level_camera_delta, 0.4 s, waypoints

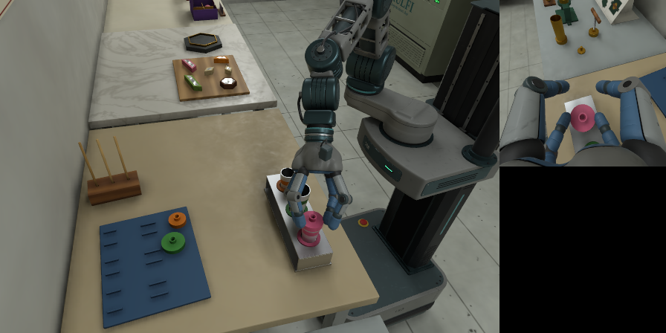R 147 592 499, -4 74 -67, -67 48 57, 70, tips 0 -45 157, 44 0 157, 0 45 157, -45 0 158. Base. Camera 735, 1 67 74, 100 -2 0

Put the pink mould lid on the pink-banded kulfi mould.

R500500500500500500509t500494500i506500500m500504500r496500500 B501500500
